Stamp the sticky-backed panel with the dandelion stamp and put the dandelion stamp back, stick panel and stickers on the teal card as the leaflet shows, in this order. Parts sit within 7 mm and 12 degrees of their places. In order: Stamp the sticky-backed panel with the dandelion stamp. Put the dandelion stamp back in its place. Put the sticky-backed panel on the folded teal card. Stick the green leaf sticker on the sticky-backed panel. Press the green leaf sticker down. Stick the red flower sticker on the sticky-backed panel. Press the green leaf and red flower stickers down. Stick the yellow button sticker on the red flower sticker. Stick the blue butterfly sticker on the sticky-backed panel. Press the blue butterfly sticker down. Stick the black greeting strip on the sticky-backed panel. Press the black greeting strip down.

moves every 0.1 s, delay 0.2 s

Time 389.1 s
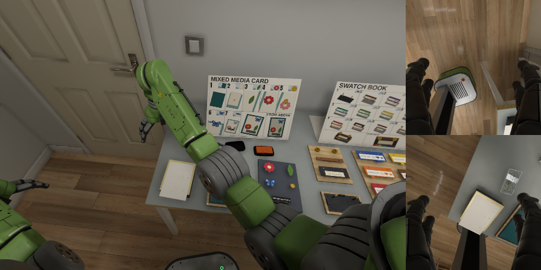C552 R439639350490599502585507551126t518426647i518574647m482574647r482426647e499599298 L352650267494600506506494600126t518574647i518426647m482426647r482574647e424612235 E481552

hold
hold
hold
hold
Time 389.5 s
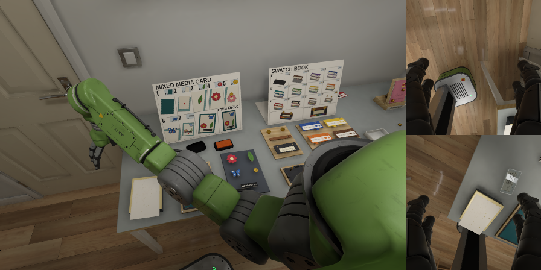C551 R423640341490599501578507563126t518426647i518574647m482574647r482426647e490600297 L348650246493600506492494599126t518574647i518426647m482426647r482574647e424612225 E473551

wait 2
R511516507502503500500t500502500i500498500m500498500r500502500
R521533515503506500500t500508500i500492500m500492500r500508500
R525540518503508500500t500512500i500488500m500488500r500512500 L502499500
R524539519504508500500t500511500i500489500m500489500r500511500
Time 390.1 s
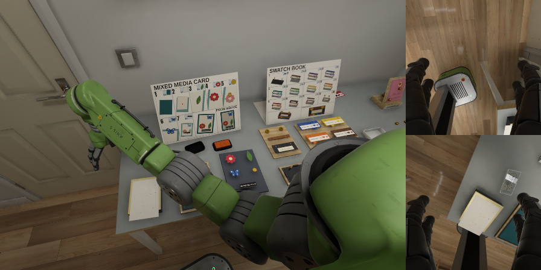C551 R427647344490599504580506559126t518429647i518571647m482571647r482429647e493605297 L348650246493600506492494599126t518574647i518426647m482426647r482574647e424612225 E473551

R523539519505507500500t500508500i500489500m500489500r500511500
R523538517504507500500t500506500i500489500m500489500r500511500
R522536516504508500500t500505500i500489500m500489500r500511500
R520534515505508501500t500505500i500489500m500489500r500511500
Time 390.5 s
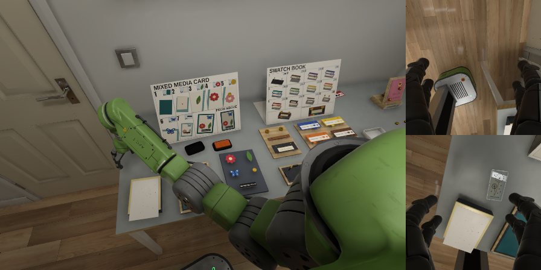C551 R435662351491599510586503551102t518441647i518558647m482558647r482442647e499616296 L348650246493600506492494599126t518574647i518426647m482426647r482574647e423612224 E473551

R517529512504506501500t500507500i500489500m500489500r500511500
R514524510503503500500t500508500i500490500m500490500r500510500
R511520508502502500500t500509500i500496500m500496500r500504500
R509517505502503500500t500509500i500496500m500496500r500504500
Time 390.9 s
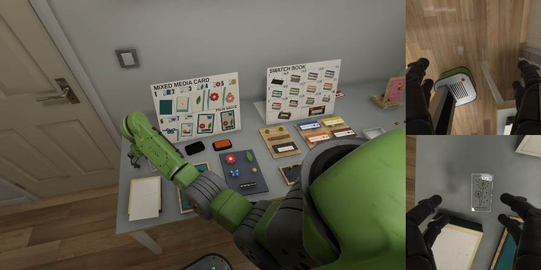C551 R444677358492598516591500542078t518449647i518544647m482544647r482456647e504623295 L348650246493600506492494599126t518574647i518426647m482426647r482574647e423612224 E473551

R505509503t500500499i500499500m500499500r500501500
Rt500503499i500488498m500488498r500512498
R501499500500500501500t500501500i500499500m500499500r500501500
Rt500504500i500496499m500496499r500504499
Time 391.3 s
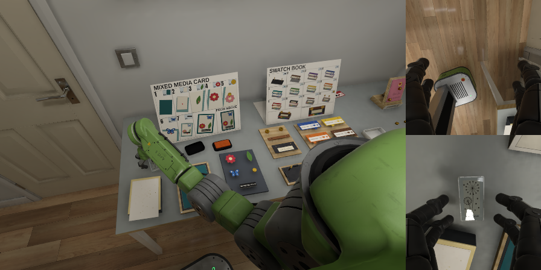C551 R446682360493598518592500540070t518455647i518541647m482541647r482459647e505624295 L348650246493600506492494599126t518574647i518426647m482426647r482574647e423612224 E473551

Rt500504500i500505500m500505500r500495500
Ri500503500m500503500r500497500
hold
R502499499
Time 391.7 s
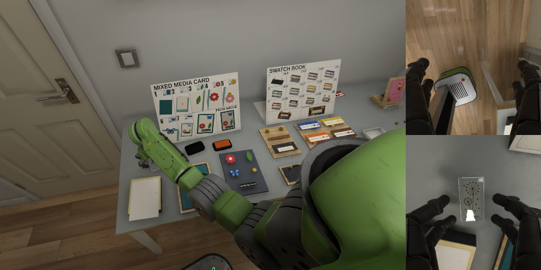C551 R446682360492598517592500540062t518459646i518537646m482537646r482463646e505625295 L348650246493600506492494599126t518574647i518426647m482426647r482574647e423612224 E473551

R503498499
hold
hold
hold
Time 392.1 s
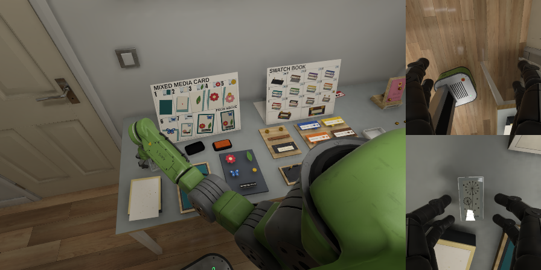C551 R446682360492598517592500540063t518460646i518539646m482539646r482461646e506625295 L348650246493600506492494599126t518574647i518426647m482426647r482574647e423612224 E473551

R498507503
R495515505
R496516504
R499513501
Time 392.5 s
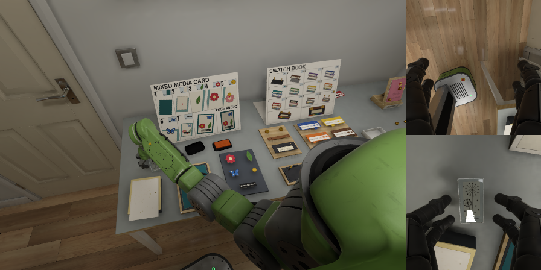C551 R445685361493598517592500540063t518460646i518539646m482539646r482461646e504625296 L348650246493600506492494599126t518574647i518426647m482426647r482574647e423612225 E473551

R502509499
R502505499
R501503499
R501501500
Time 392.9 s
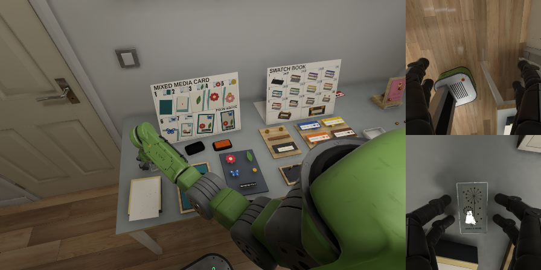C551 R444690362492598517592500540063t518460646i518539646m482539646r482461646e504625296 L348650246493600506492494599126t518574647i518426647m482426647r482574647e423612224 E473551

hold
hold
R501500500t500503500i500497500m500497500r500503500
R501501499t500505500i500495500m500495500r500505500
R501501499
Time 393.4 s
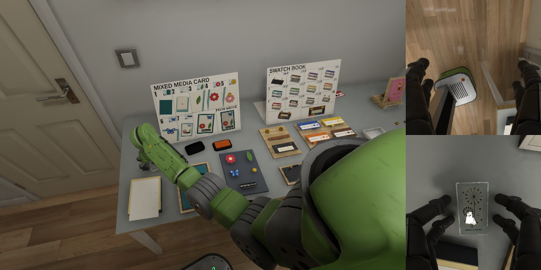C551 R444691362492598517592500540063t518461646i518539646m482539646r482461646e504625296 L348650246493600506492494599126t518574647i518426647m482426647r482574647e424612224 E473551

R501500500500499500500t500505500i500495500m500495500r500505500
R501499500t500505500i500495500m500495500r500505500
Ri500495500m500495500r500505500
Rt500505500i500495500m500495500r500505500
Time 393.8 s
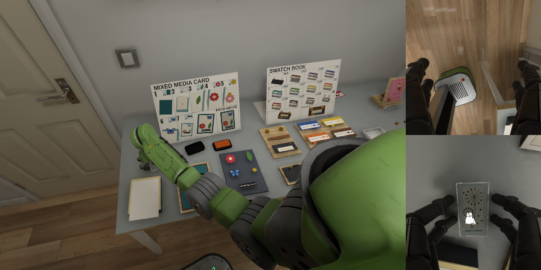C551 R444691362492598517591500540051t518467646i518533647m482533647r482467647e504625297 L348650246493600506492494599126t518574647i518426647m482426647r482574647e423612224 E473551

Rt500505500i500495500m500495500r500505500
Ri500495500m500495500r500505500
Rt500502499i500496499m500496499r500504499
Rt500509497i500486496m500486496r500513496
Rt500516496i500477493m500477493r500523493
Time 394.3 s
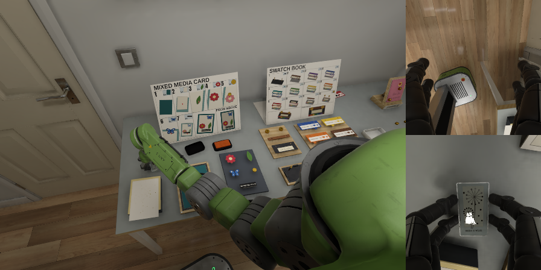C551 R444691362492598517591500540041t518471646i518529646m482528646r482471646e504625296 L348650246493600506492494599126t518574647i518426647m482426647r482574647e423612224 E473551

Rt500518495i500475492m500475492r500526492
R501495499r500525492
R502489500500502500500
R506475502499512500500i500475492
R511464503497522500500
R519467506497527500500
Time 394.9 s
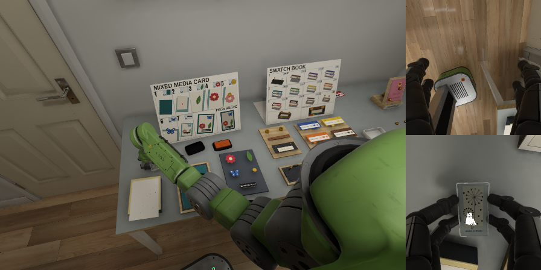C551 R445688362493598517593500537040t518472646i518528646m482528646r482472646e504624296 L348650246493600506492494599126t518574647i518426647m482426647r482574647e424612224 E473551

R528479509497529500500
R537489512497529500500
R542494514497528499500
R546497515498528499500
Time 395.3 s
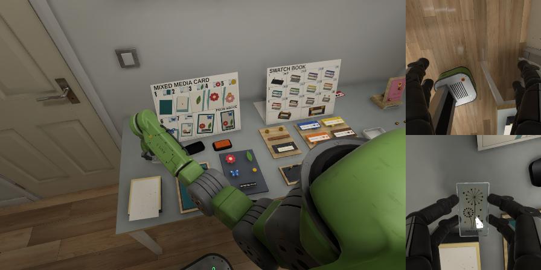C551 R456676366499599515600502492040t518472646i518528646m482528646r482472646e507622299 L348650246493600506492494599126t518574647i518426647m482426647r482574647e424612224 E473551

R548498516499529499500
R549500516499528498500
R548499517500528498500
R548499517500528498500
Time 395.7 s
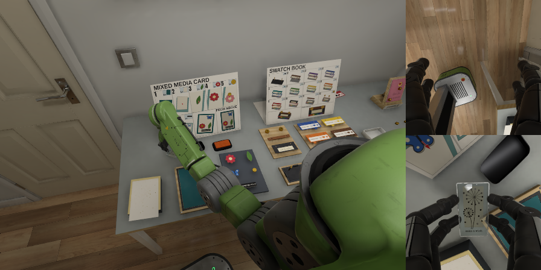C551 R474675372505599512590501456040t518472646i518528646m482528646r482472646e514623301 L348650246493600506492494599126t518574647i518426647m482426647r482574647e423612224 E473551

R549499516501528498500
R549499516501528497500
R548500516502528497500
R548499516502528497500
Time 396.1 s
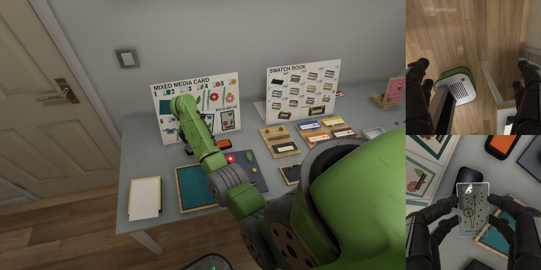C551 R498675380513599508559499419040t518472646i518528646m482528646r482472646e520623305 L348650246493600506492494599126t518574647i518426647m482426647r482574647e423612224 E473551

R545499514502526497500
R527499509502516498500
R509500502
R501498500
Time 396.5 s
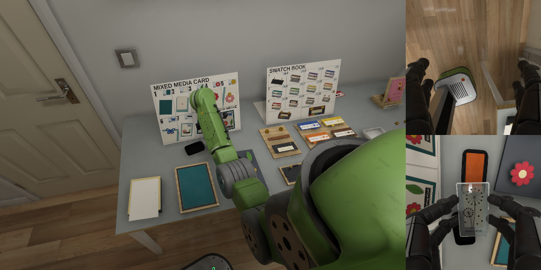C552 R515676385518598505527500404040t518472646i518528646m482528646r482472646e525623309 L348650246493600506492494599126t518574647i518426647m482426647r482574647e423612224 E473551

hold
hold
hold
hold
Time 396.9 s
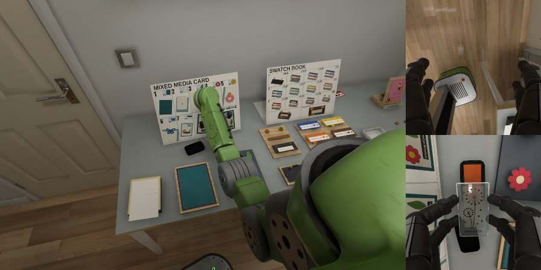C551 R515675386519598505527500404040t518472646i518528646m482528646r482472646e525623309 L348650246493600506492494599126t518574647i518426647m482426647r482574647e423612224 E473551

R500500499
hold
R500499499
hold
hold
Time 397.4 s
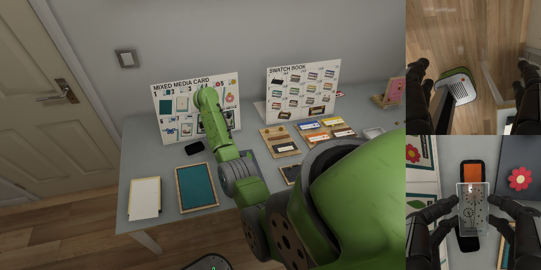C551 R515675386519598505527500404040t518472646i518528646m482528646r482472646e525623309 L348650246493600506492494599126t518574647i518426647m482426647r482574647e423612224 E473551

R514505503
R527512507
R525515506
R517515504
R509514501501499500500
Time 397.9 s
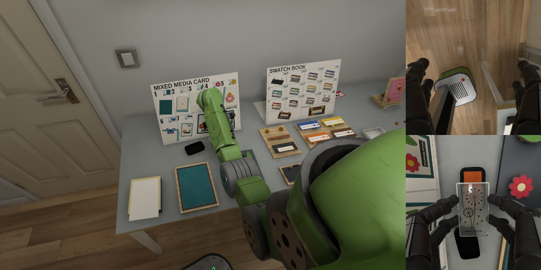C551 R523680388519598505527500404040t518472646i518528646m482528646r482472646e528624310 L348650246493600506492494599126t518574647i518426647m482426647r482574647e423612224 E473551

R503513499
R500510499
R500506499
R500504499
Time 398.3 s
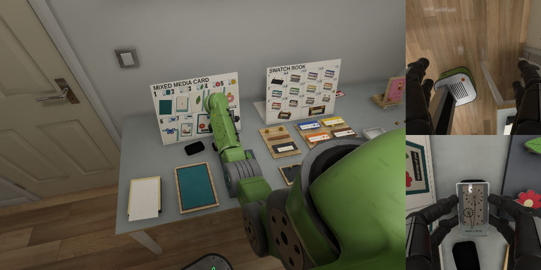C551 R525686388519598505528500404040t518472646i518528646m482528646r482472646e529626309 L348650246493600506492494599126t518574647i518426647m482426647r482574647e423612224 E473551

R501504499
R501502499
hold
hold
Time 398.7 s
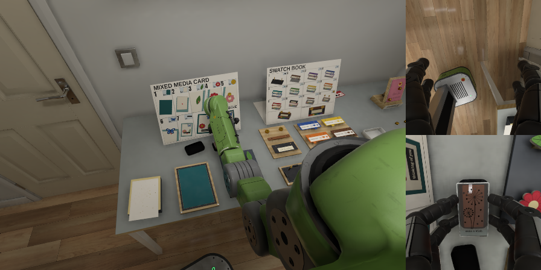C551 R525687389519598506528501404040t518472646i518528646m482528646r482472646e529626309 L348650246493600506492494599126t518574647i518426647m482426647r482574647e423612224 E473551

R501496499
R500489498500499500500
R494476494500492501500
R487466488499485501500
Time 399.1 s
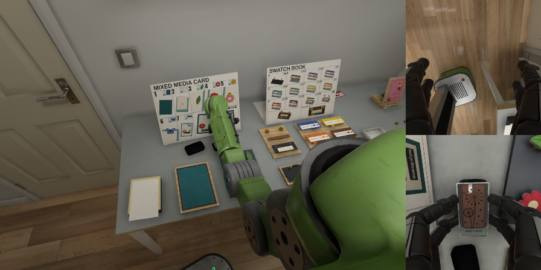C551 R525686389519598506528500404040t518472646i518528646m482528646r482472646e529626309 L348650246493600505492494599126t518574647i518426647m482426647r482574647e423612224 E473551

R480472482499482501500
R475483479499481501500
R470492476498481501500
R466495473498481501500
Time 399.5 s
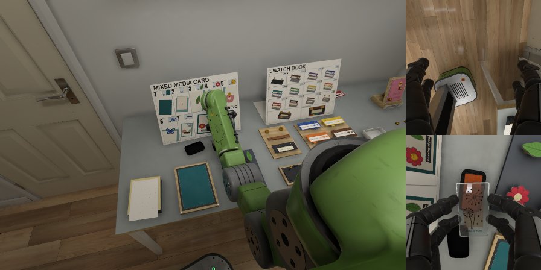C551 R516674382515598510552501414040t518472646i518528646m482528646r482472646e527626303 L348650246493600506492494599126t518574647i518426647m482426647r482574647e423612224 E473551

R463497471498481501500
R462497470499481501500
R462497469499482501500
R462497469499482501500
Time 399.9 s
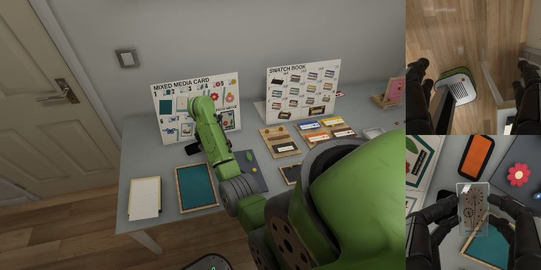C551 R500673370511599512574500433040t518472646i518528646m482528646r482472646e524627293 L348650246493600505492494599126t518574647i518426647m482426647r482574647e423612224 E473551

R462497470500481501500
R462498470500481501500
R462497470500481501500
R462497470500481500500
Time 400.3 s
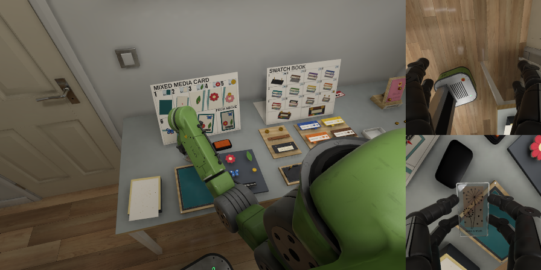C551 R485672359507599514588500453040t518472646i518528646m482528646r482472646e521628286 L348650246493600505492494599126t518574647i518426647m482426647r482574647e423612225 E473551

R462497470500481500500
R463497470500482501500
R463497470501482501500
R463497470501481500500
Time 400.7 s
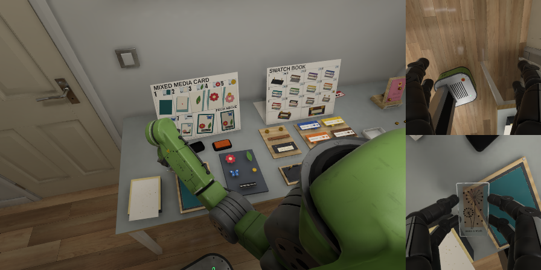C551 R468671346503599516598500480040t518472646i518528646m482528646r482472646e518628282 L348650246493600505492494599126t518574647i518426647m482426647r482574647e423612225 E473551

R462497470501481500500
R465497472501483500500
R479498483501490501500
R494498494
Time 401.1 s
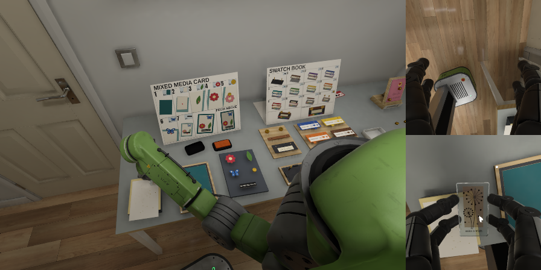C551 R449670332499598519599499511040t518472646i518528646m482528646r482472646e512627279 L348650246493600505492494599126t518574647i518426647m482426647r482574647e423612225 E473551

R502498500500499501500
R503499500
hold
hold
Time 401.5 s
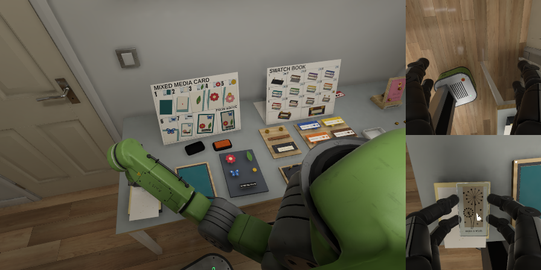C551 R447670330497598519599500515040t518472646i518528646m482528646r482472646e512627279 L348650246493600506492494599126t518574647i518426647m482426647r482574647e424612225 E473551

hold
R491505492
R483512485
R484515486
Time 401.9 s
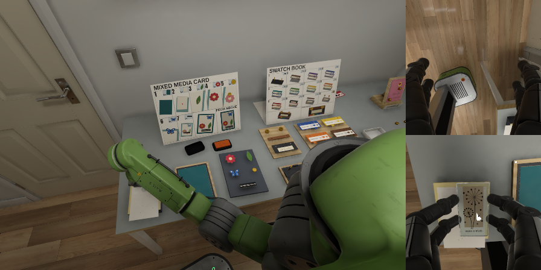C551 R446670330497598519599500515040t518472646i518528646m482528646r482472646e511627278 L348650246493600506492494599126t518574647i518426647m482426647r482574647e423612225 E473551

R490514491
R496514495
R500513498
R502510499
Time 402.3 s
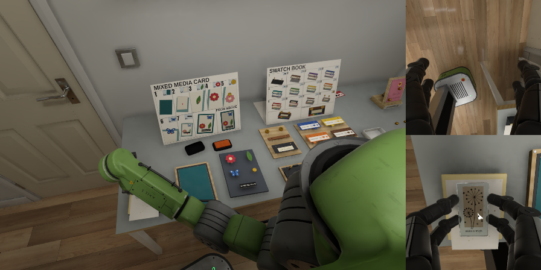C551 R440677325498598519599499515040t518472646i518528646m482528646r482472646e509629278 L348650246493600506492494599126t518574647i518426647m482426647r482574647e424612225 E473551

R501506499
R501505499
R501504500
hold
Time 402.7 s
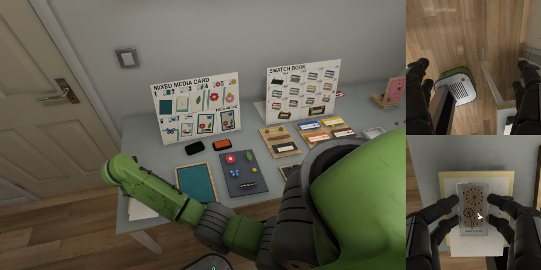C551 R440681325497598519599500515040t518472646i518528646m482528646r482472646e509630277 L348650246493600506492494599126t518574647i518426647m482426647r482574647e423612225 E473551

hold
hold
R501497499
R501491502
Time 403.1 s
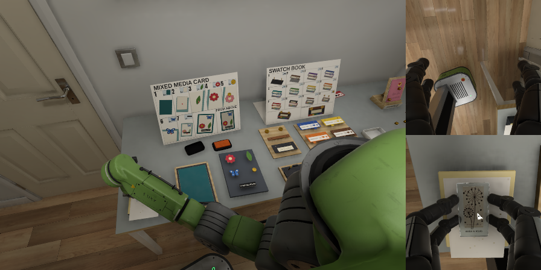C551 R439681325497598520599500515040t518472646i518528646m482528646r482472646e509630278 L348650246493600506492494599126t518574647i518426647m482426647r482574647e423612225 E473551

R503485518500497500500
R506483535500493500500
R507489546500491500500
R507496550500491500500
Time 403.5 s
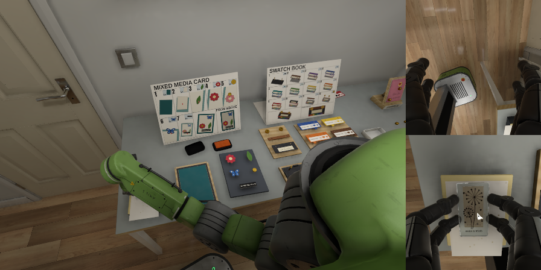C551 R440677330497598519598500518040t518472646i518528646m482528646r482472646e508628281 L348650246493600506492494599126t518574647i518426647m482426647r482574647e424612225 E473551

R507504550500491500500
R507512547500491501500
R506524539501491501500
R505532529501492500500
